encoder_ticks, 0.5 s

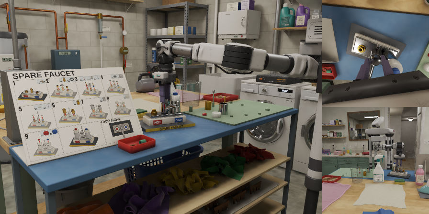R joints -83 97 87 81 84 94 155, 678 390 982, 0 0 -100, 43 -90 0, 32. Torso joints 650. Base. Camera -339 1082 1208, 82 -54 -21, -55 -84 1
1107,3149,3034,2975,3001,3121,3815,32,650,0,0,2048

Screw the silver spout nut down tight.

1107,3161,3039,2973,2988,3118,3546,31,650,0,0,2048
